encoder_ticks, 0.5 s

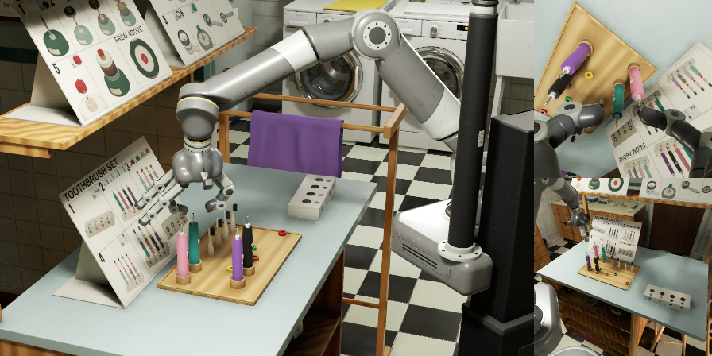R joints -50 34 17 84 -46 74 -20, 410 523 1061, 21 -6 -98, 27 96 0, 39, tips 0 -32 158, 30 125 157, 0 30 160, -30 125 157. Torso joints 788. Camera -1172 1296 1867, 79 -48 -38, -52 -86 0
1478,2439,2239,3001,1530,2891,1822,39,0,-32,158,30,125,157,0,30,160,-30,125,157,788

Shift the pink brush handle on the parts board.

1401,2503,2200,2969,1451,2868,1909,39,0,-33,158,30,125,157,0,30,160,-30,125,157,788
